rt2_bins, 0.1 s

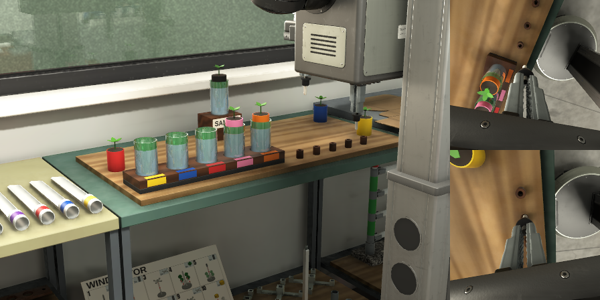R 377 -246 123, 0 0 -100, -100 -9 0, 6. L 367 -56 243, 0 0 -100, -99 -13 0, 6. Base. Camera -857 986 518, 80 -52 -29, -55 -84 -1

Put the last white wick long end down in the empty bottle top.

0 128 128 128 128 128 128 241 128 128 128 128 128 128 247 128 128 130
